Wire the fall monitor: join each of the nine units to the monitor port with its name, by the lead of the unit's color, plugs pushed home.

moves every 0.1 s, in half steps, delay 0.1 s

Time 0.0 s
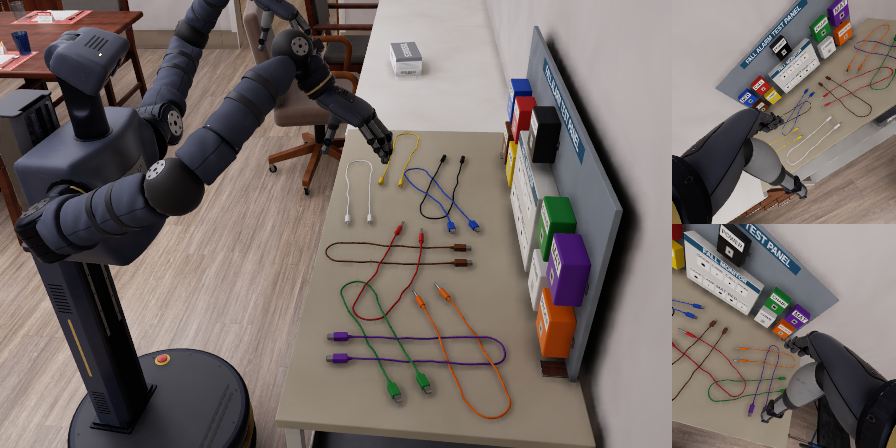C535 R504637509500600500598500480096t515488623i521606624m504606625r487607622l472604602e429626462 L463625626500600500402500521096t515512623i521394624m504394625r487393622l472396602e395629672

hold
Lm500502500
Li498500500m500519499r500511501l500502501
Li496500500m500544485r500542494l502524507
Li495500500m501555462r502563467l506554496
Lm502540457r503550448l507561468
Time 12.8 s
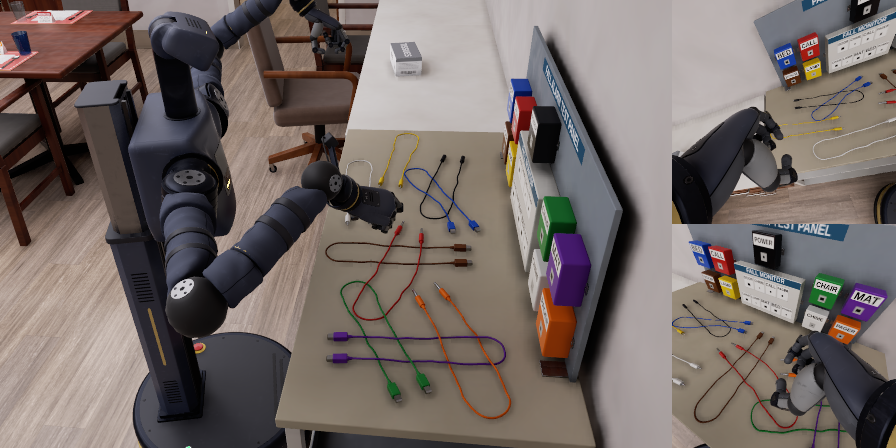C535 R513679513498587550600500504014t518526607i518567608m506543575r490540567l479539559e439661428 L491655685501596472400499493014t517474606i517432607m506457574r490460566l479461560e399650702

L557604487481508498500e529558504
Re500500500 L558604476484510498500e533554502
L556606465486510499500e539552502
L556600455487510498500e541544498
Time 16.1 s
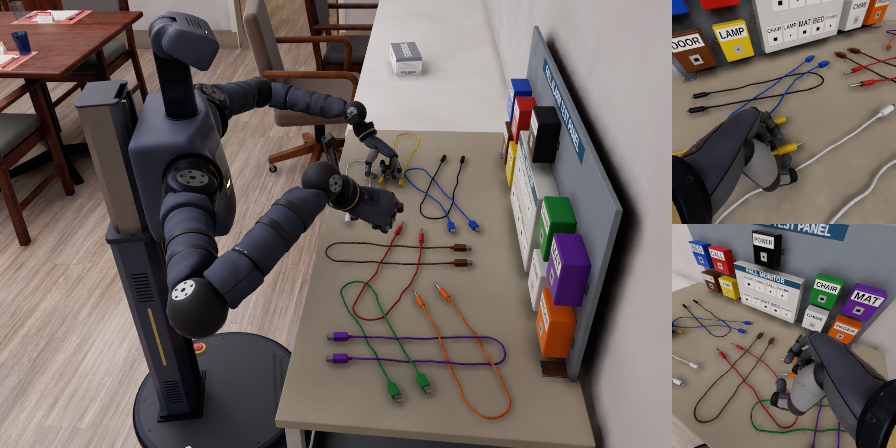C535 R513679513498587550600500504014t518526607i518567608m506543575r490540567l479539559e439661428 L525734641487587452403500525014t517474606i517432607m506457574r490460566l479461560e433683696

hold
L500502500
L500504500
L498506499
L498504499500498500500
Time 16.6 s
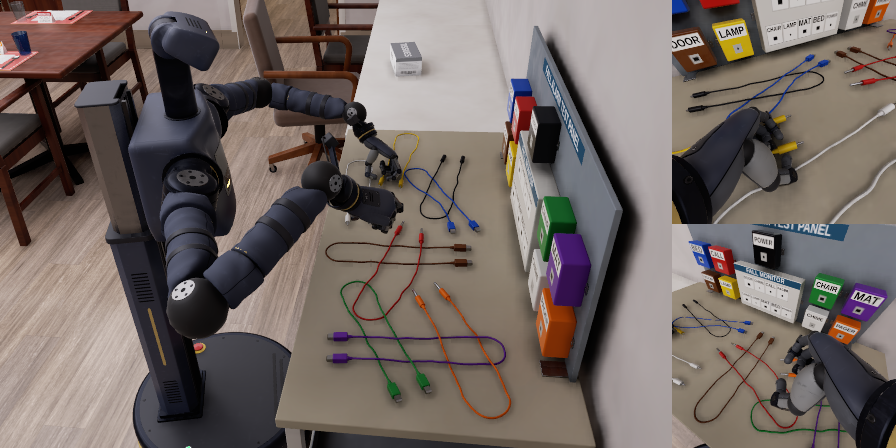C535 R513679513498587550600500504014t517526607i518567608m506543575r490540567l479539559e439661428 L525734641487587452403500525014t517474606i517432607m506457574r490460566l479461560e433683696

L500504500
L500504500
L501504498
L500504500
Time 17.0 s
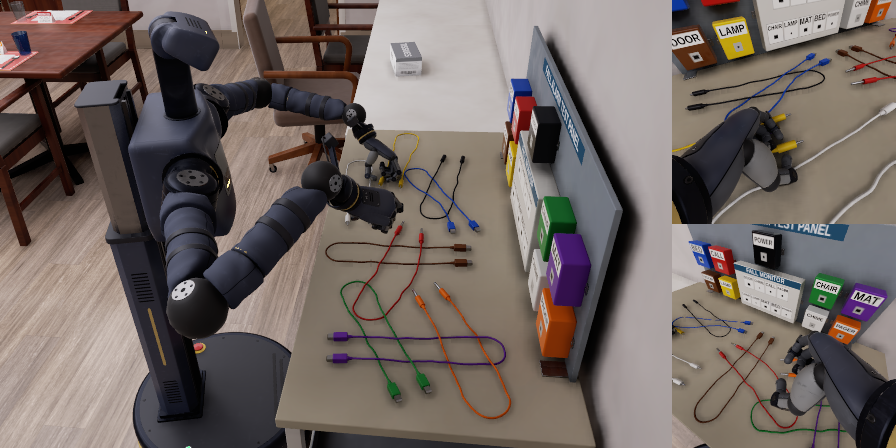C535 R513679513498587550600500504014t518526607i518567608m506543575r490540567l479539559e439661428 L525735641488587451403500524014t517474606i517432607m506457574r490460566l479461560e433683696

L500506500
hold
L500506500
L500508500
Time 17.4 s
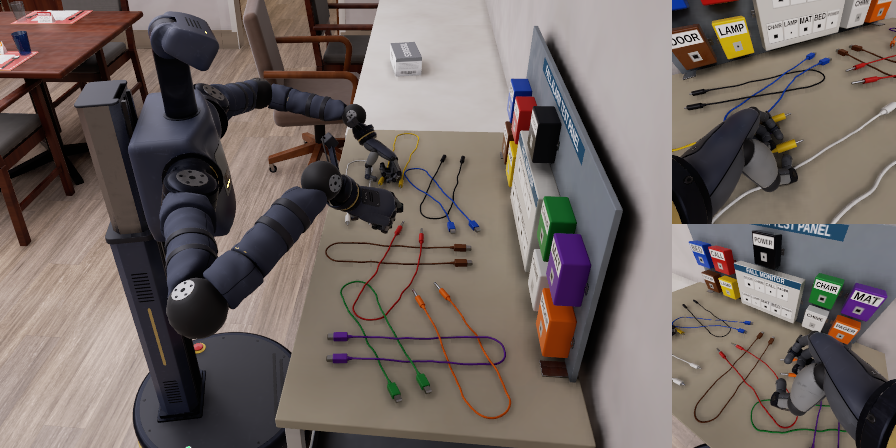C535 R513679513498587550600500504014t518526607i518567608m506543575r490540567l479539559e439661428 L525736641488587451403500524014t518474606i517433607m506457574r490460566l479461560e433684696

L500500500
Lt499500501i500500501
hold
hold
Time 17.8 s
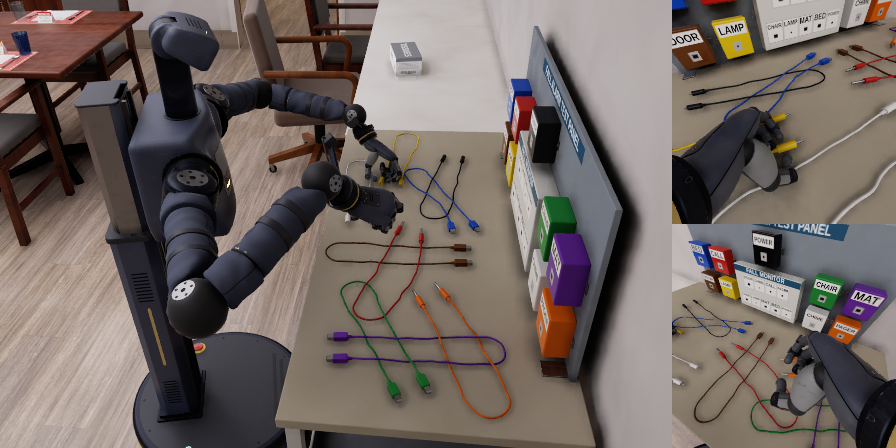C535 R513679513498587550600500504014t518526607i518567608m506543575r490540567l479539559e439661428 L525736641488587452403500524015t518474606i517433608m506457574r490460566l479461560e433684696

Lt499499500
hold
Lt499499500
hold
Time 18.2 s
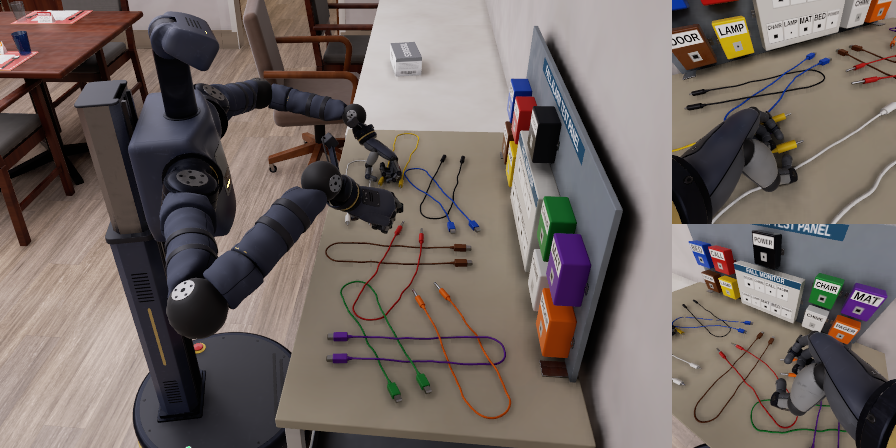C535 R513679513498587550600500504014t518526607i518567608m506543575r490540567l479539559e439661428 L525736641488587452403500524014t518474607i517433608m506457574r490460566l479461560e433684696

L500502500t499497500i500503500
Lt500495500i501505500
Li501505500
L500504500i501505500
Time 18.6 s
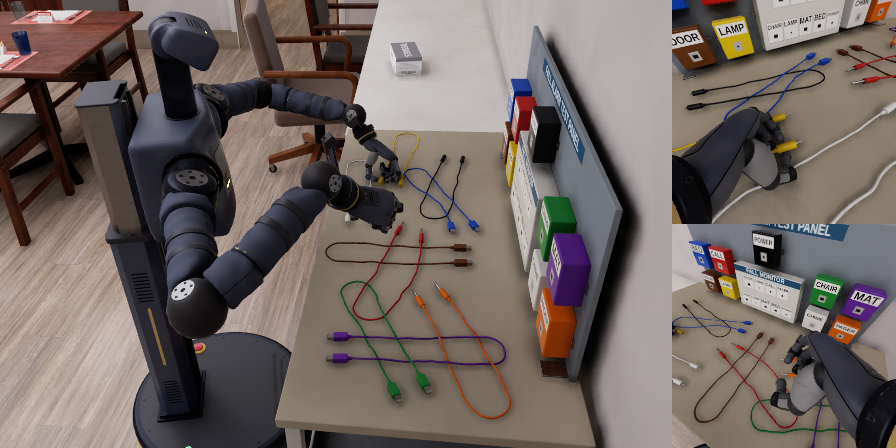C535 R513679513498587550600500504014t518526607i518567608m506543575r490540567l479539559e439661428 L525736641488587452403500524010t518471607i518436608m506457574r490460566l479461560e433684696

Li500505500
Lt499498500i500505500
Lt499497500i500505500
Lt500496500i501505500
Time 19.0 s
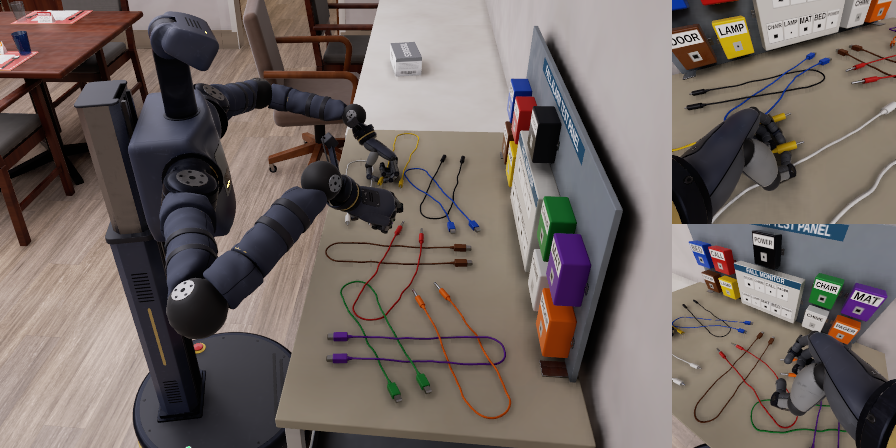C535 R513679513498587550600500504014t518526607i518567608m506543575r490540567l479539559e439661428 L525736641488587452403500524004t518468607i518442608m506457574r490460566l479461560e433684696

Lt499499499i500501499
Lt500494497i501506497m500500498r500500498l500500498
Lt501489495i502511494m500500497r500500497l501500497
L500502500t501487494i503513493m500500497r500500497
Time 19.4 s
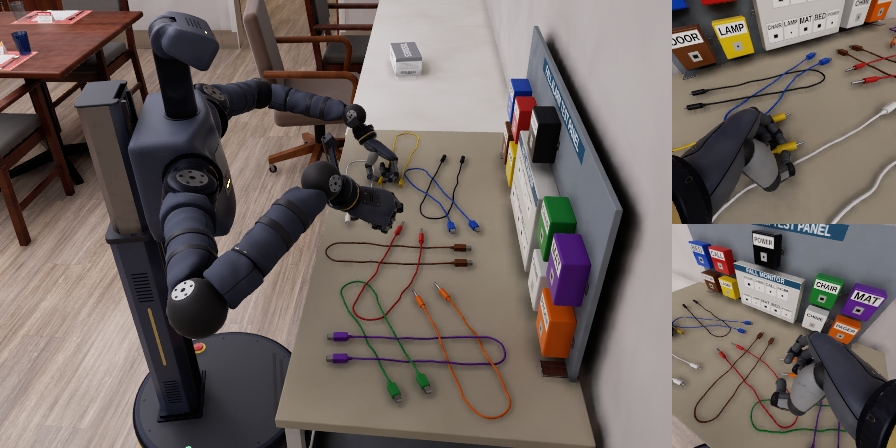C535 R513679513498587550600500504014t518526607i518567608m506543575r490540567l479539559e439661428 L525736641488587452403500524002t518467606i519444608m506457573r490460565l478461559e433684696

Lm500500497r500500497l501499497
L500496500t501487493m500500497r500500497
L500490500m500500497r500500497l500500498
L500480500t501490495i502510495m500500497r500500497l500500498
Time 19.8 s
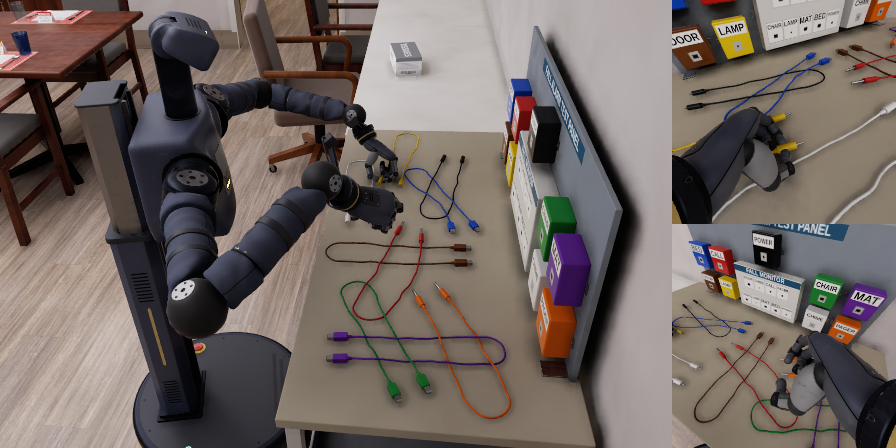C535 R513679513498587550600500504014t518526607i518567608m506543575r490540567l479539559e439661428 L525736641488587452403500524001t518466606i519444608m506457569r490460561l479460555e433684696

L500470500t500494497i501507497m500500497l500500498
L500456500i501506497m500500497r500499497l500499498
L501442498m500500497l500499498
L500432500l500499498
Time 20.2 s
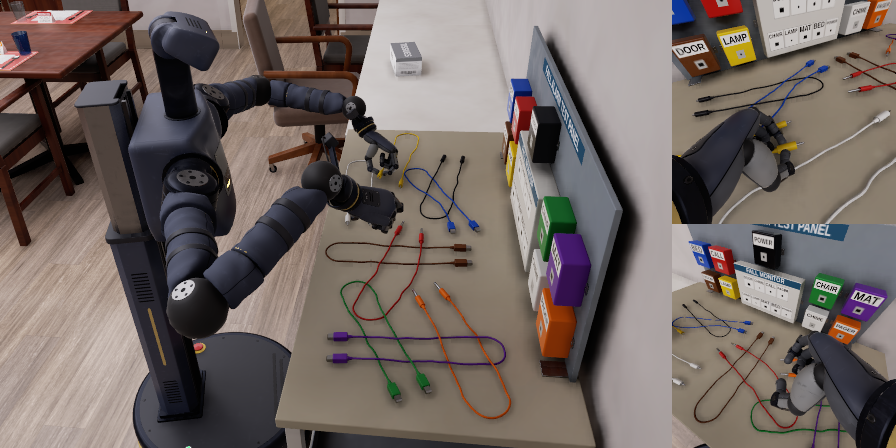C535 R513679513498587550600500504014t518526607i518567608m506543575r490540567l479539559e439661428 L525728641488587452403500524001t518466606i518444608m506456565r491459558l479460553e432682697

L500430500m500499498r499499499
L500452500
L498482499
Lr500499499l500499499
